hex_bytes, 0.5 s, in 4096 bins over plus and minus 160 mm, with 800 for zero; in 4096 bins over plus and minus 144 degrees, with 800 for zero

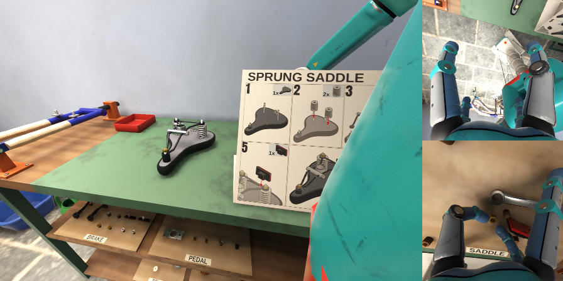R 311 255 515, 0 100 0, 74 0 -68, 19, tips 0 -16 111, 94 0 110, 0 16 110, -95 0 109. L -252 -248 142, 0 100 0, 66 0 75, 126, tips 0 73 123, 73 0 123, 0 -73 123, -73 0 123. Base. Head -49 29. Camera 277, 0 48 88, 100 0 0

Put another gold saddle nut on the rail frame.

7FC80588C7FC7FF802D828007E281D8008007FD80084482A7F48007F5800800800800800800000800800800800800800800800800800800800800800800800800
